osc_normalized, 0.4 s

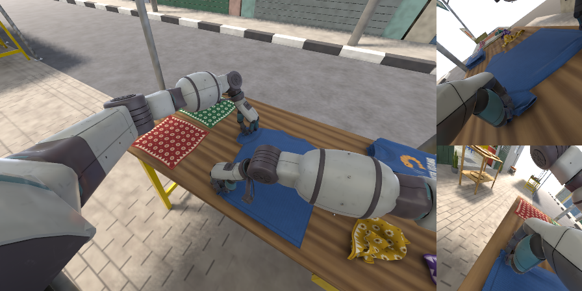R 477 182 820, 0 1 -100, 5 100 1, 0, tips 22 53 150, 30 71 154, 6 69 153. L 816 239 820, 0 0 -100, 7 100 0, 0, tips 21 -57 149, 30 -67 153, 6 -66 152. Base. Head 30 48. Camera 193 39 1418, 58 34 -74, 50 -87 0

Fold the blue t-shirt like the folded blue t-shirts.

[-0.003, -0.021, 0.044, -0.008, 0.003, -0.015, 1.00, 0.000, 0.006, 0.001, 0.000, 0.000, 0.000, 0.000, 0.000, 0.000, -0.005, -0.060, 0.145, 0.000, 0.000, 0.000, 1.00, 0.000, 0.000, 0.000, -0.002, 0.008, -0.004, 0.000, 0.000, 0.000, 0.000, 0.000, 0.000, 0.000, 0.000]
